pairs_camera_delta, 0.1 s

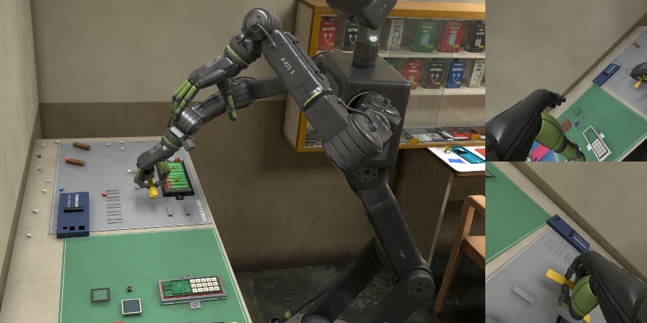R -264 78 1637, -7 90 43, -95 7 -31, 3, tips 18 33 106, 18 58 108, 7 44 64, -10 42 56, -22 42 51. L -79 -101 1207, -7 90 43, 99 3 10, 96, tips 15 12 123, 21 -106 124, 4 -106 125, -13 -107 122, -28 -104 102. Base. Camera 840, 7 -90 -43

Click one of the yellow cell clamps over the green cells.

R: position x=+7 y=-5 z=+14 rotation rx=+0.1 ry=+0.5 rz=+0.1 grip=-3 thumb thumb_x=+1 thumb_y=+3 thumb_z=-2 index index_x=+0 index_y=-5 index_z=-2 middle middle_x=+0 middle_y=+0 middle_z=+0 ring ring_x=+0 ring_y=+0 ring_z=+0 little little_x=+0 little_y=+0 little_z=+0 | L: position x=-1 y=+1 z=-1 | base forward=+0 left=+0 turn_left=+0.0
